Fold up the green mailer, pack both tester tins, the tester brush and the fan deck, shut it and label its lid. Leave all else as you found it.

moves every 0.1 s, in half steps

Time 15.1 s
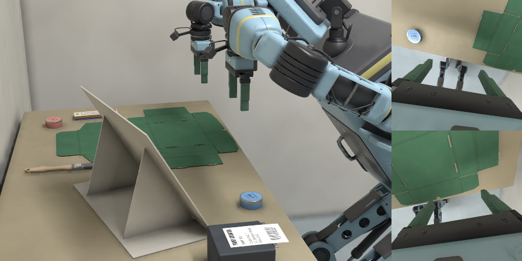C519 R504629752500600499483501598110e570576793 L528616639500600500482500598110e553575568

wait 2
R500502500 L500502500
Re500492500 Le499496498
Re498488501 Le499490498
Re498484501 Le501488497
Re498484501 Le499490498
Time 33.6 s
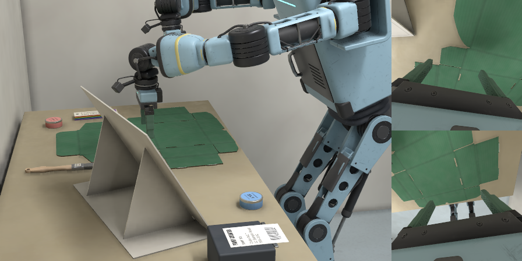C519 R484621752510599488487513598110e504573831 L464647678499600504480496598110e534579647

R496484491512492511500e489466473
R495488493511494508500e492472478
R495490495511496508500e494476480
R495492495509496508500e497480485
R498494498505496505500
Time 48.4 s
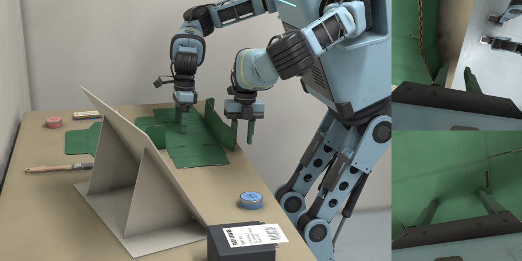C519 R487665732490599497481501598098e503590808 L533662686494600499598506518036e557579618

L431508476500500498500
L425502509503500496518e466492526
L434498546507502497500e453498541
L449498571511500496513e452508547
L471500584513500495500e456516548
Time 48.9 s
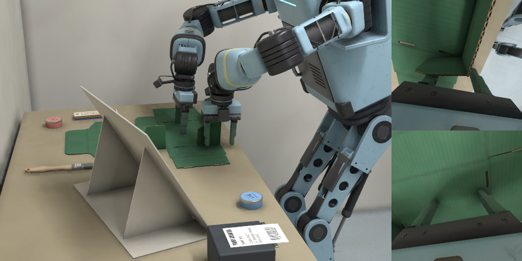C519 R487665732490599497481501598098e503590808 L516662691496600503598503517068e550579625

L485500583513500497484e465516544
L495500566511500498500
L499498547506500499460
L505502526502500498460
L503502513500502500470
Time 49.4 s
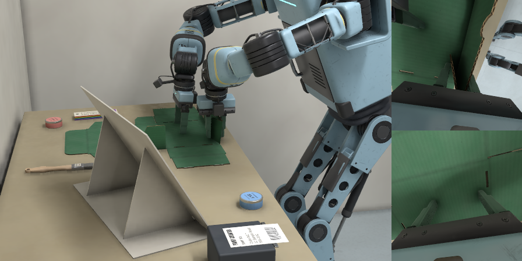C519 R487665732490599497481501598098e503590807 L515662706498599511598500518024e543582633

L501502504
hold
hold
L500482500500500498516
L496462499
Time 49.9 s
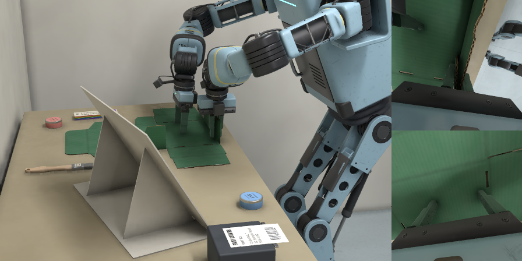C519 R488665732490599497481501598098e503590808 L515661706498599510598500517020e543582633

R505520505 L487436493500494498500
R505510505 L482422490498484498513
R505500505 L465426493499462496500e491456502
R505484507500496498500 L450448496499440494514
R503446513498482498500 L437480497501426494500
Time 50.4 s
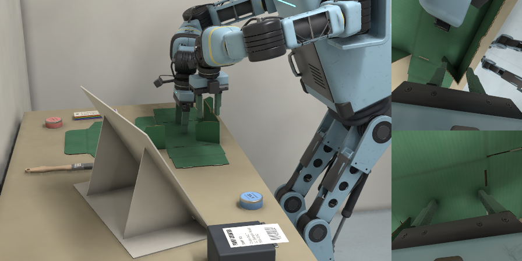C519 R488665733491600498480500598099e503589809 L509645705498600509593498537047e542572633

R504412521496464497485 L437510499501418494512
R519406537499442494500e491438555 L446534503499414496500e481520531
R537418550504424493475 L455546509496414499512e480522537
R551438559509414494500 L465556513493414503500e479528541
R561456559513410497479 L471558514491416504512e481534545
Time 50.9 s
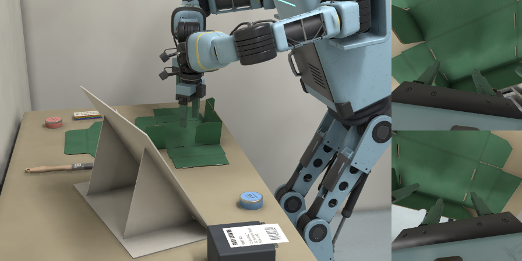C519 R495642744497600495431502572064e502575823 L494651706495600504534498594077e537577641

R577476554511410496500 L479560514495422503500e486538540
R586488548509410498488 L483552513499430504508
R597504544506410499500 L492544509499454504500
R596518540504416499493 L497532504500478502500
R572550535502438502500 L500524502
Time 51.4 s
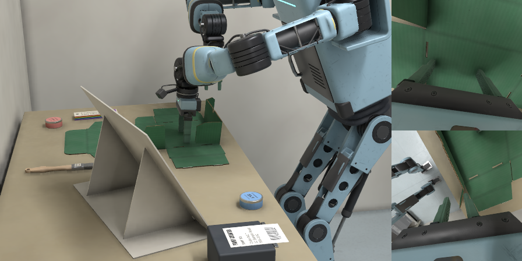C519 R518640756499600500400499498031e504572832 L490664709492600498483500599098e535586649

R543580531501466504500 L502520500
R519590528499486504500e513546515 L500520498500500500500
R503582525499496506504e513538517 L500520498500500500503
R486560530
R468540538499502504500
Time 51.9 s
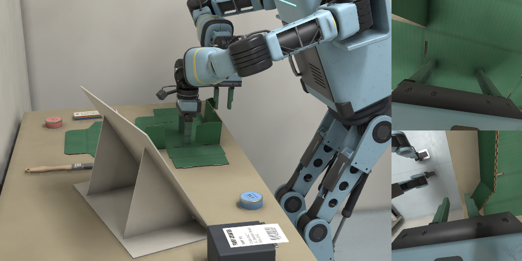C519 R523660764495600499402495482036e507582837 L490664709491600499482499598097e535586649

R447524540
R435516530500500500505
R427508499500500498500
R431502468499500496519
R452498435495500495500e476498448
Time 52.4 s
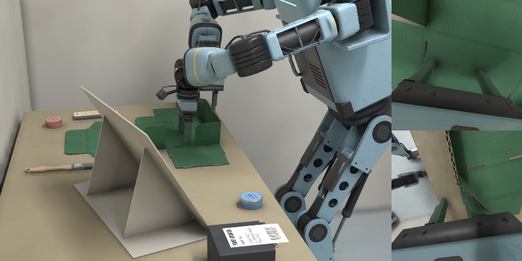C519 R509664768494600499402494483047e509581840 L490664709492600499482500598097e535586649

R476496418491500494513e476504438
R500496410489500492500e480510439
R513498417489500492485e485514444
R517500436491500494500
R515500458495500497460
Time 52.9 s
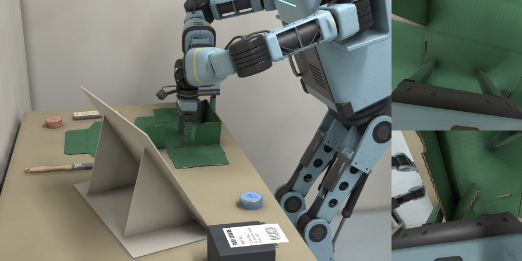C519 R507663747501600491401500483052e504584825 L490664709492600499482500598097e535586649

R511500476498500500460
R509502487500500500470
hold
hold
R498482500500500498516
